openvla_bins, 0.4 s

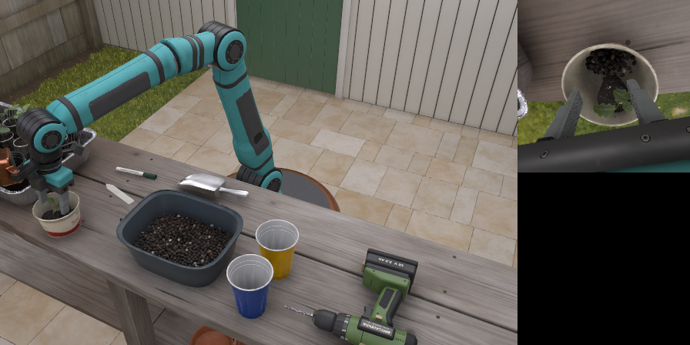R -518 79 1269, -13 77 62, 89 37 -27, 60. Camera 922, -2 -78 -62

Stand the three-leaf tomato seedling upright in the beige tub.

129 99 105 128 128 128 147
